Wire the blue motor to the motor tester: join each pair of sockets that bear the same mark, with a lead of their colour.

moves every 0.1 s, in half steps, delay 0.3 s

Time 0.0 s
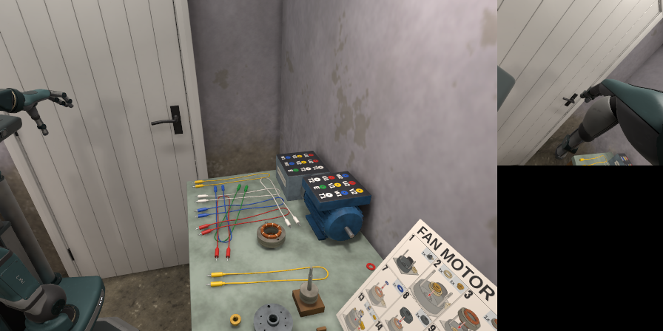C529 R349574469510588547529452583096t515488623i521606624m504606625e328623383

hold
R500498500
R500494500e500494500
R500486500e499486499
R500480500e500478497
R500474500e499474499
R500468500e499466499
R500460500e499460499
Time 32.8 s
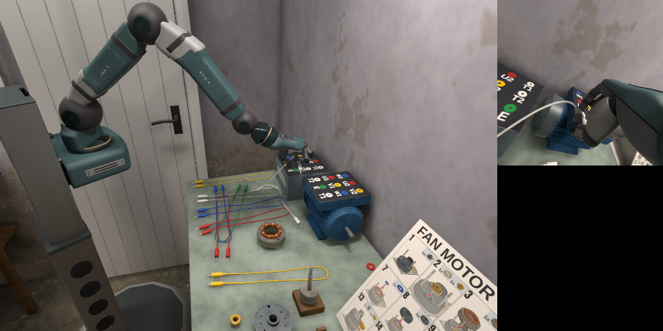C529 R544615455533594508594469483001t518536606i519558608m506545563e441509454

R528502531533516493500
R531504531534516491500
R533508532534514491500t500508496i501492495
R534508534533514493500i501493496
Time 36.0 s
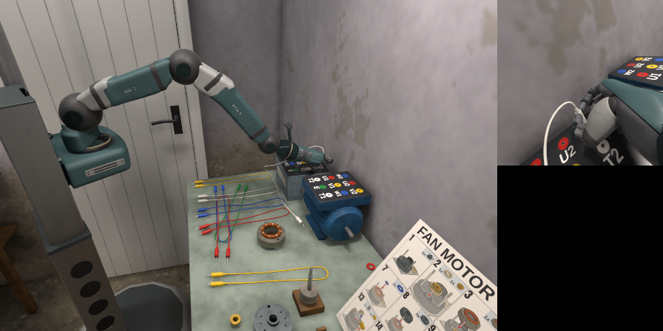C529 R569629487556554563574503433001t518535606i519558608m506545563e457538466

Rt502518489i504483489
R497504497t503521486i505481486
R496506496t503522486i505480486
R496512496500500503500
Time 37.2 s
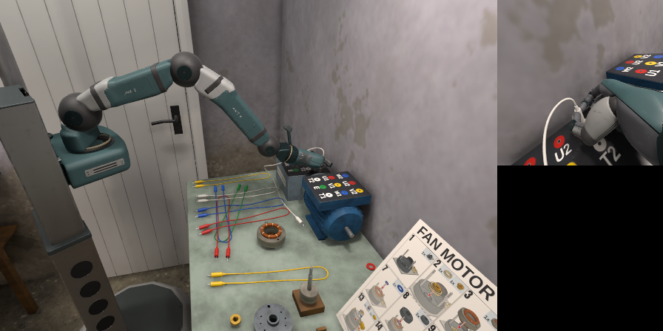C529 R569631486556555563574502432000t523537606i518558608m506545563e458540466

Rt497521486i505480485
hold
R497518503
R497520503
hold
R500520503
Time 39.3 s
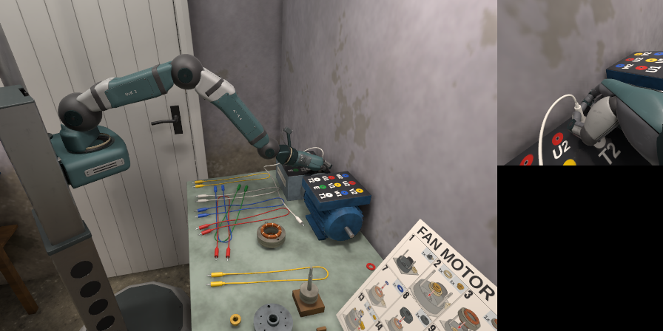C529 R569633487556555562574501433000t523537605i518558608m507545563e458541466

R501502499500500500500
hold
hold
hold
Rt499520487i504481486
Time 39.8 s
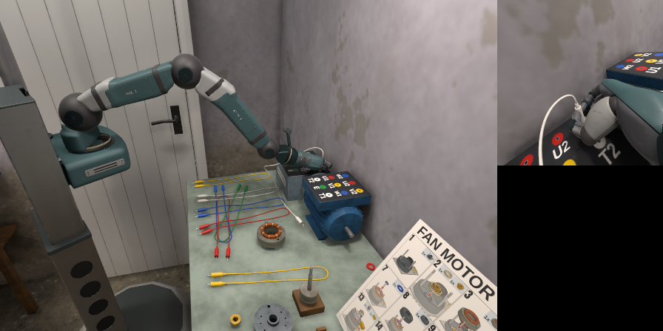C529 R569633487556555562574500433000t523537605i518558608m506545563e458541466

R500506500503500503500t499510495i502490494
R499516501504502504500t500499500i499500500
R499518501t500497500i499502500
R500518503501500504500t500496501i500505500
Rt500497500
R500504506i500503500
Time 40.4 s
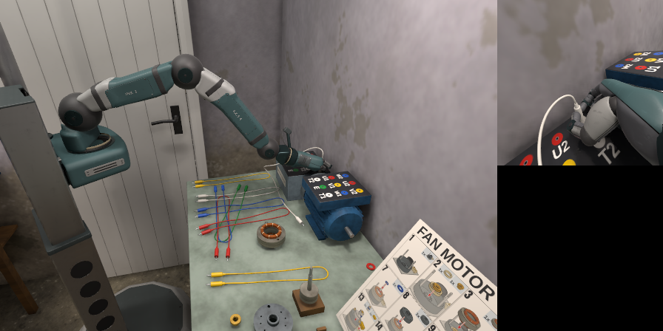C529 R568634486556554563574502432003t523534606i518558608m506545563e459542466

hold
Rt500501500
R500494506499498501500
R501480504494498500500
R503466503493496499500t499500500i499501500m500500501
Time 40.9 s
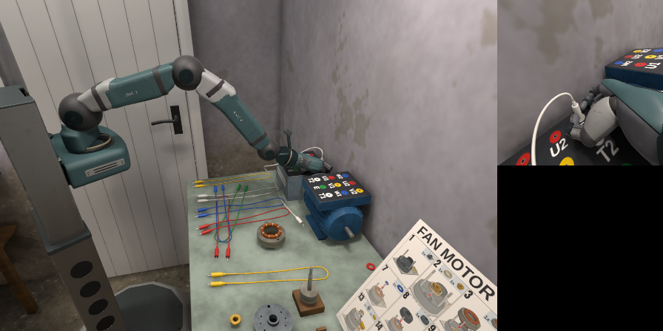C529 R568635486555555563574503432008t523531606i518563608m506545563e459542466

R501460501493496499500t497499500m500499505
R501466499494498500500t496499500m500498507
R501476499496498499500t496499500m500498508
R500486500497498500500m500500506
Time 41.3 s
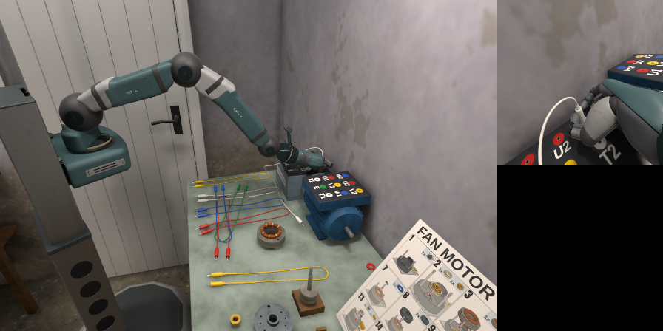C529 R569630487554557562575500434007t523532606i518563608m506545563e457538466

Rm500500504
Rt499499500
hold
Rt499500500i500498499
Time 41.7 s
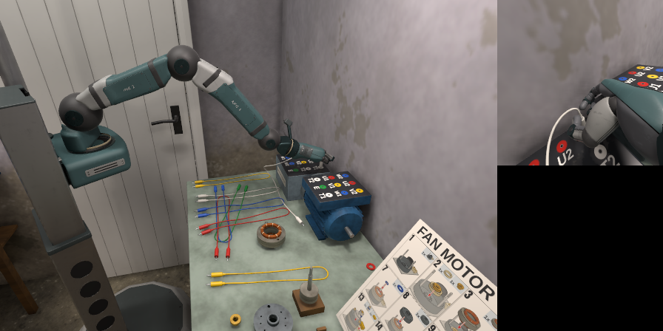C529 R569625487553559561576498435008t518531606i518564608m507543572e456535466

Rt500505500i501494499
hold
Ri500495500
Ri500495500
Ri501495500
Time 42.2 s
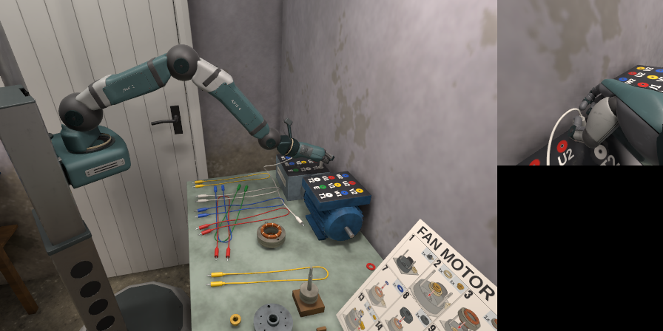C529 R569625487553559561576498435004t518533606i518560608m507543574e456535466

Rt500496500i501495500
Ri501495500
Ri500495499
Ri500495499
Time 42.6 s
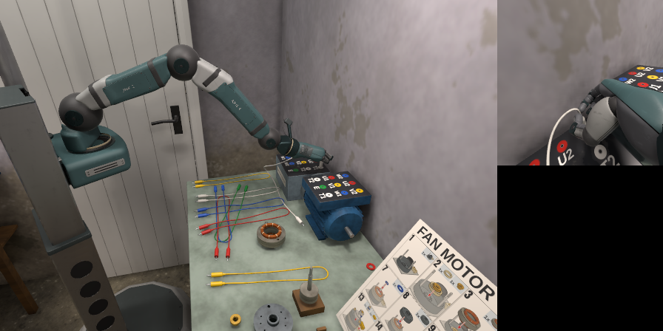C529 R569626487553559561576498435000t518535606i519554608m507543574e456535466

Rt500502500i500498499
Rt500507497i501495496m500500498
Rt500505500i501497498m500500501
R500498500t500504501i500499500
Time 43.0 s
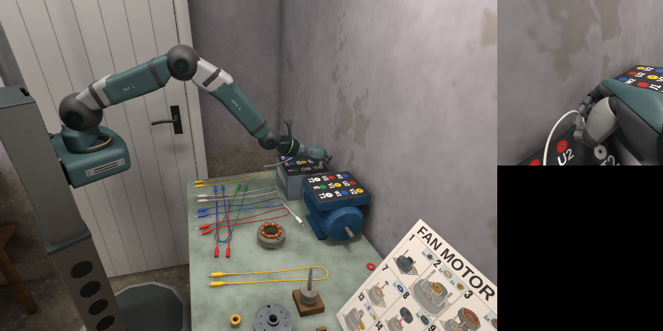C529 R569626487553559561576498435000t518532606i519550608m507543574e456535466

Rt500501500i500498499
Rt501507497i502492495m500500498
Rt502512493i503487491m500500497
Rt501514492i503486490m500500497
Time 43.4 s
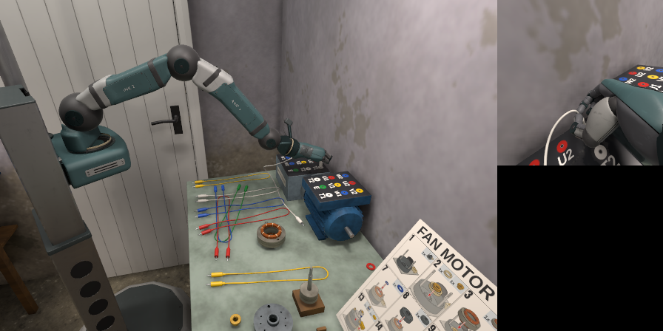C529 R569625487553559561576498435000t518536606i519551608m507543574e456535466

Rt501512493i503488491m500500497
Rt500510495i502490493m500500497
Rt500506497i501493495m500500497
Rm500500497
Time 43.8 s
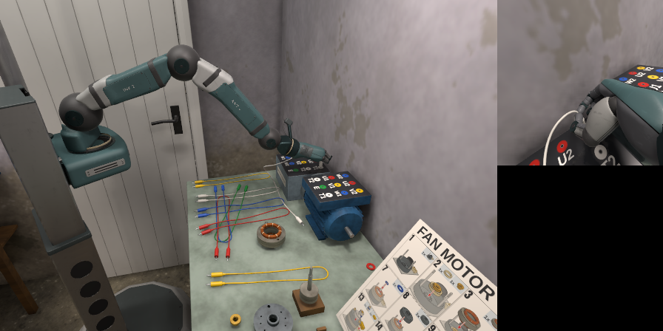C529 R569626487553559561576498435000t518537606i520549607m507543571e456535466

R500496500i501493495m500500497
Rt500507497m500500497
Rm500500497
Rt501509496i502491494m500501498
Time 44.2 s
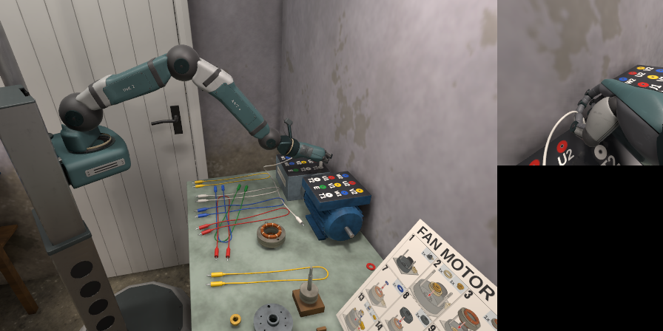C529 R569626487553559561576498435000t518537606i521549608m507543567e456535466

Rt501510495i502490493m500501498
Rt501512493i503488491m500501499
Rt501513492i503487490
Rt502517489i504484487
R499502501t503523484i506479481
R499508501t503524483i506478480
R499514501t503523483
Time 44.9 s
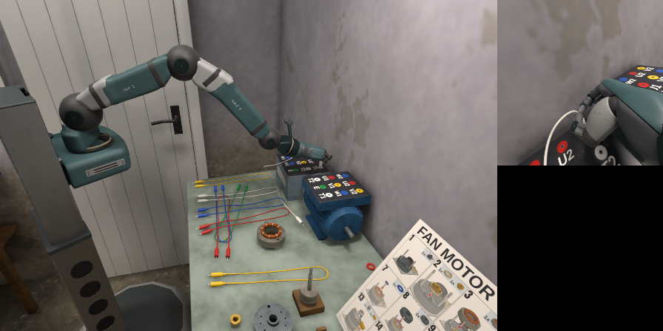C529 R569626487553559561576498435000t518538606i519549608m507545563e456535466

R499520501t502520487i504482485m500501499
R500524503t502519487
R501526501t503521485i505481483
R501524501t503523483i505479481
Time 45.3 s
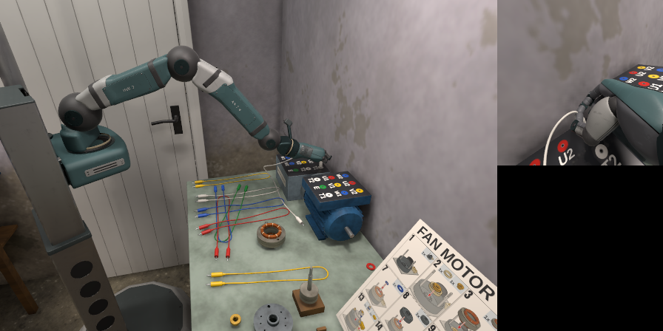C529 R569626487554558561576498435000t518539605i520548606m507545563e457536466

hold
hold
R503502500500500500500
hold
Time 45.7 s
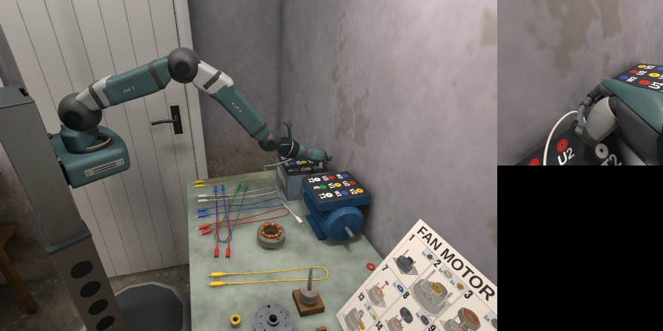C529 R569627487554558561576498435000t519539605i520548606m507545562e457537466

hold
hold
hold
R501500501
hold
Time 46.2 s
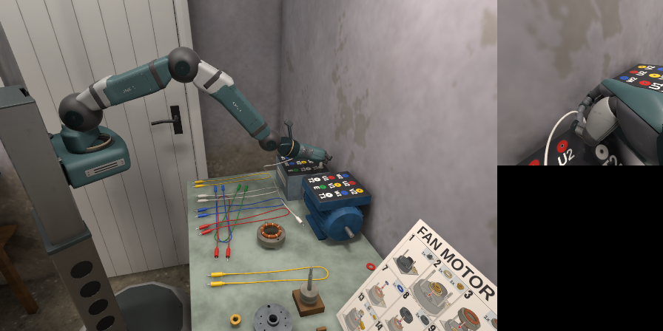C529 R569627487554558561576498435000t518539605i520548606m507545562e457537466

hold
R500502500
hold
R500508500t503521485i505482484m500499501
R497518503499500501500t501510493i502494493m499501503
R497522503t500496499i499510500m499499509
R497522503500500503500t499491502i498515502m500499507
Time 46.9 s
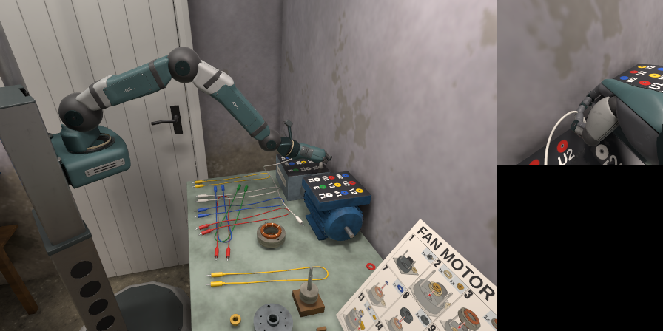C529 R569627487554558561576498435000t518539605i520548606m507545562e457537466

Rt499488504i497516504
R500512500i498513503m500500502
Rt500498501i500503501m500500502
Rt500501500i500499500m500499504
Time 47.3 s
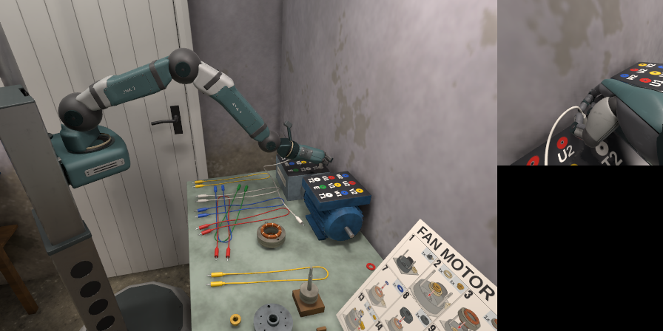C529 R569630488553559561576498435009t518530607i518564608m506544570e457538466

Rt500501499
Rt500501499i500498499m500500502
R499492499i500499500
R497480497
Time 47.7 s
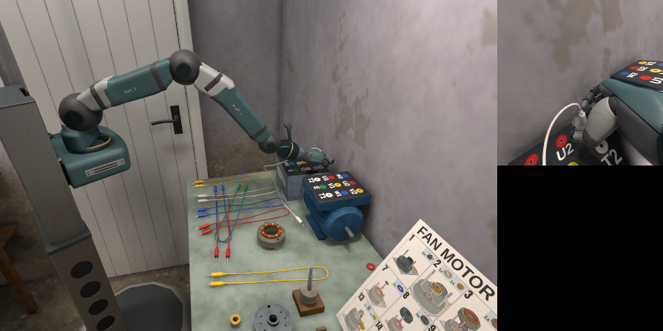C529 R569630488553559561576498435009t518530607i518565608m506543574e457538466

R490464487
R477448475500504500500
R469446463492502500500
R465458459480496500500
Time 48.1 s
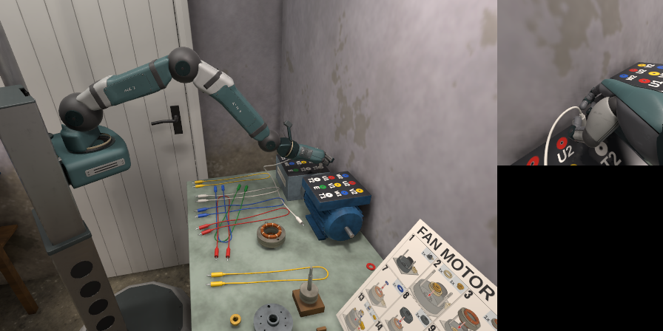C529 R568626487553559561576498435008t518531606i518564608m506544574e456534465

R469474463472490500500
R477488472466486500500
R483496477463484500500
R486498480465484499500
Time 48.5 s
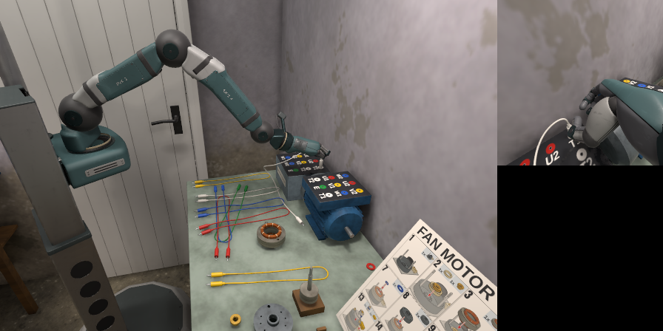C529 R561616477552567553578488439008t518531606i518564608m506544574e451523462

R486500480466484500500
R484500479465484501500
R484498479465484501500
R484498479466484500500
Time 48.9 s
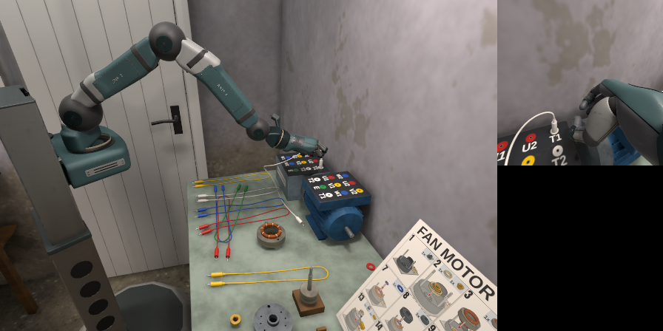C529 R557617472546580539585474454008t518531606i518564608m506544574e449519460

R486498480466484500500
R486500480465484501500
R483500480466484503500
R483500480467484501500
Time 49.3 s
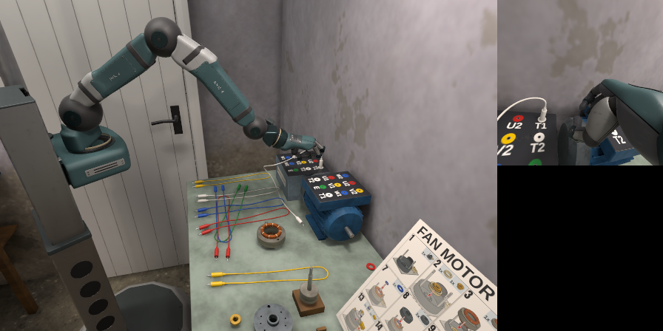C529 R554617467542588523589464473008t518531606i518564608m506544574e447517459

R484500479466482500500
R484500479465482501500
R483500480466482503500
R483500480466482503500
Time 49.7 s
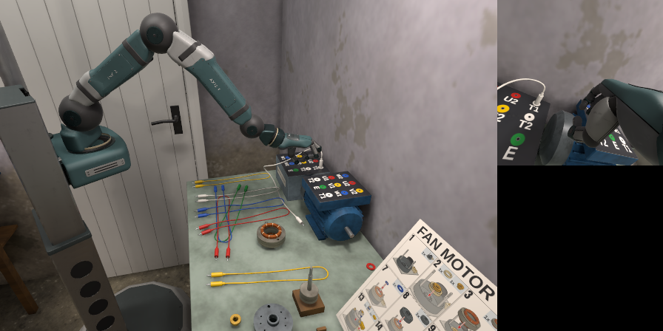C529 R550617463540591507592461491008t518531606i518564608m506544574e445514457

R486500480467482501500
R484502479467482501500
R483502480466482503500
R483500480466482503500
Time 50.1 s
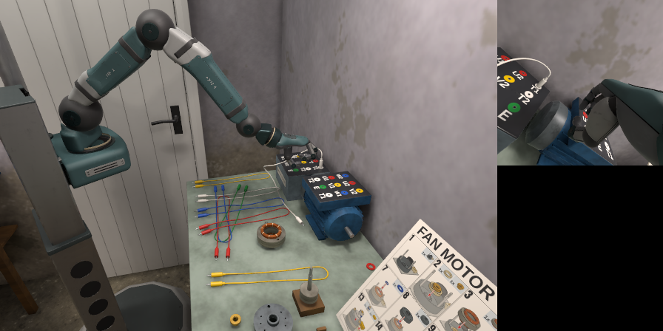C529 R547617457539591487592463516008t518531606i518564608m506544574e443512457

R483502477467482501500
R483502477467482501500
R484502479466482503500
R482502479466482503500
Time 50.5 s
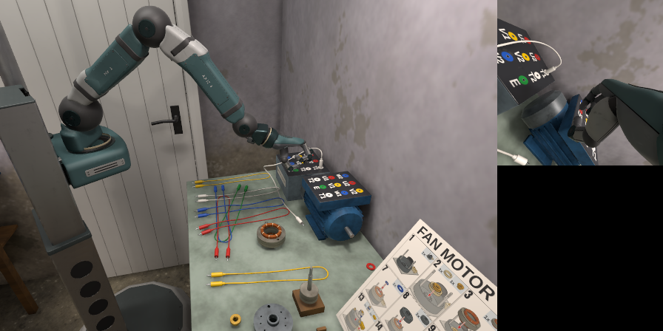C529 R543617453540587472589470534008t518531606i518564608m506544574e442510456

R482502479467482504500
R483502477467482504500
R483504477466482503500
R483504477466482503500
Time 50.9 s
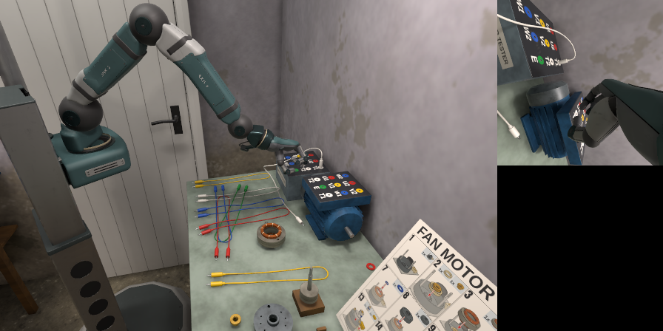C529 R540617448543579457584483552008t518531606i518564608m506544574e440509455

R483506477467482504500
R483512477467482504500
R486528480475486503500
R493550490487494501500
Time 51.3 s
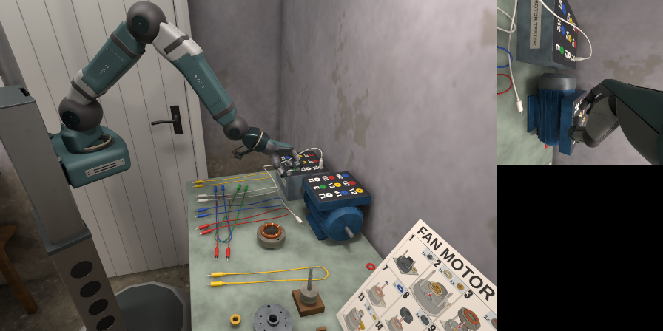C529 R536618442549566444575502567008t518531606i518564608m506544574e439508454

R499562496
R499566499497500500500
R500566500
R501566501500500500500
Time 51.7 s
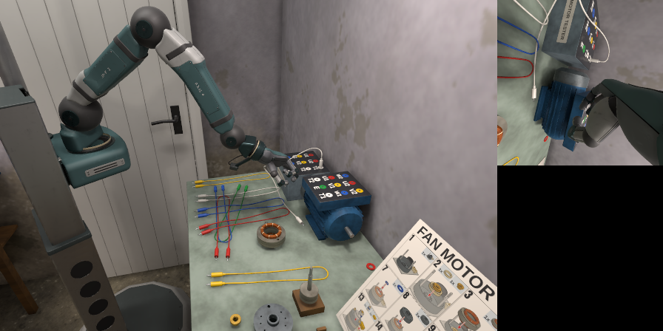C529 R535629440551562440571508570008t518531606i518564608m506544574e444513453

R501568501
R501566501
R508564503
R520558506500498500500
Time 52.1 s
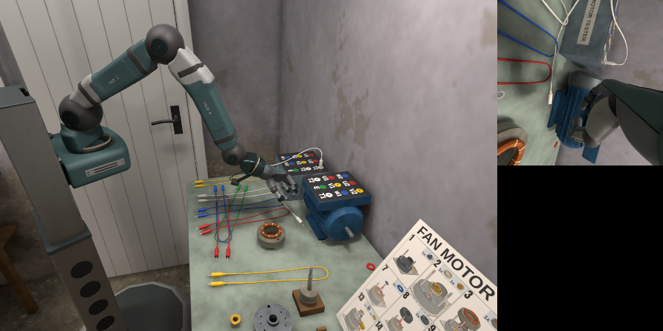C529 R535641440551562440571509570008t518531606i518564608m506544574e451524452

R521542507
R511520506
hold
hold
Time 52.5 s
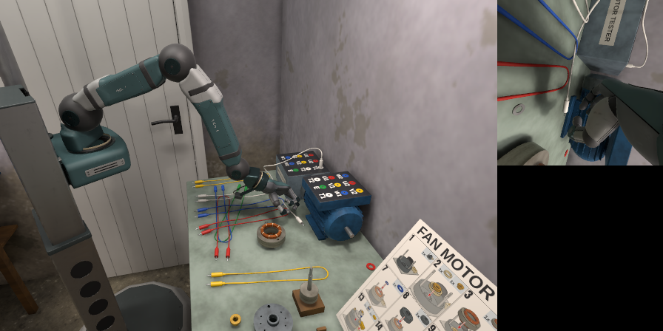C529 R538654440552562440571509570008t518531606i518564608m506544574e456535452

hold
R500500500
hold
hold
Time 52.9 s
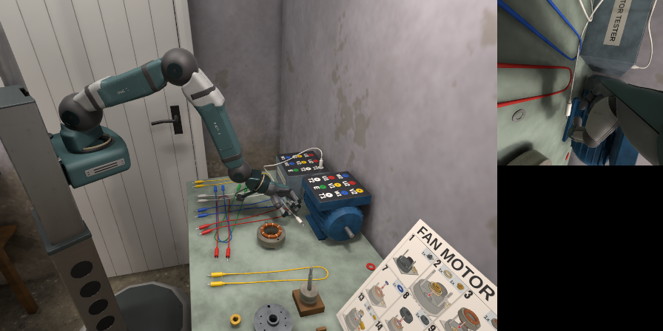C529 R538654440552562440571509570008t518531606i518564608m506544574e457535452

R501502499
hold
R500500500
hold
R501500501
R510508501
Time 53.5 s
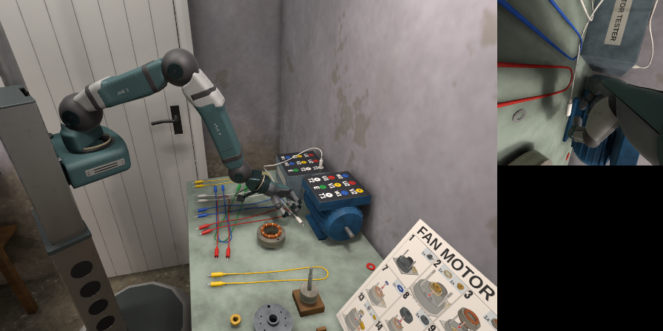C529 R538654440552562440571509570008t518531606i518564608m506544574e457536452

R518516501
R521526501
R517532503
R510526501
R504518501
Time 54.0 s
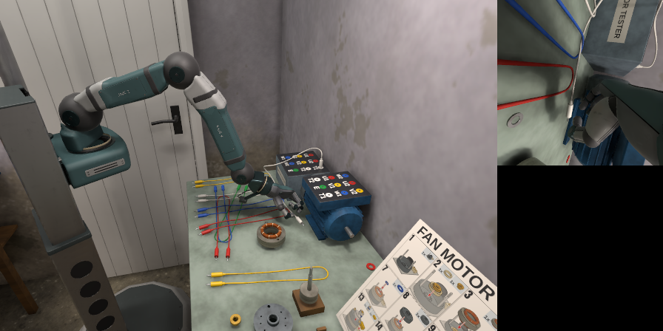C529 R542658441552562441570509570008t518531606i518564608m506544574e458540452

hold
R499502501
hold
hold
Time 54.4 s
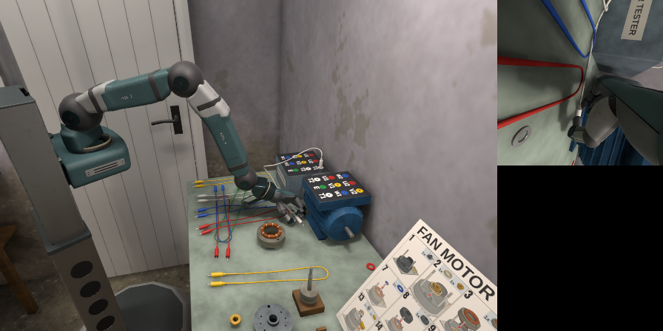C529 R543662441552562441570509570008t518531606i518564608m506544574e460544452

hold
hold
Rt500503500i501496500
Rt500501500i500497499m500500499
Rt500503500i500497500m499500500
